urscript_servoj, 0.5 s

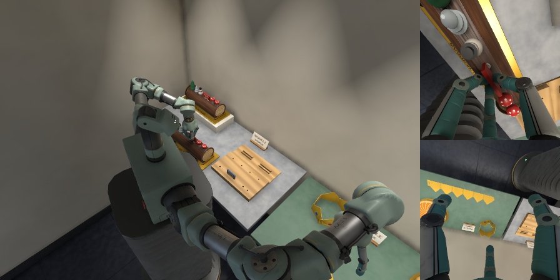R joints -11 125 19 85 -97 120 56, 387 -505 468, 0 0 -100, 0 100 0, 142, tips 0 -82 147, 71 41 147, -71 41 147. L joints 69 84 -88 135 -135 93 42, 306 388 124, 4 2 -100, 95 30 5, 3, tips 0 13 146, 6 -5 145, -6 -5 145. Torso joints 481. Base. Camera -54 -579 1193, 30 61 -73, 89 -45 -1
servoj([-0.1885, 2.1773, 0.3247, 1.4867, -1.6948, 2.0943, 0.9720]) # right
rq_move(0) # right
set_thumb([0.000, -0.082, 0.147]) # right
set_index([0.071, 0.041, 0.147]) # right
set_middle([-0.071, 0.041, 0.147]) # right
servoj([1.2034, 1.4730, -1.5293, 2.3505, -2.3614, 1.6196, 0.7395]) # left
rq_move(250) # left
set_thumb([0.000, 0.013, 0.146]) # left
set_index([0.006, -0.005, 0.145]) # left
set_middle([-0.006, -0.005, 0.145]) # left
set_torso([0.481])
set_base([0.000, 0.000, 0.0000])

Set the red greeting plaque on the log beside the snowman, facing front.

servoj([1.1771, 1.4640, -1.5417, 2.3383, -2.3783, 1.5866, 0.7582]) # left
rq_move(255) # left
set_thumb([0.000, 0.002, 0.140]) # left
set_index([-0.005, 0.004, 0.137]) # left
set_middle([0.006, 0.004, 0.137]) # left
set_base([0.000, 0.000, -0.0001])
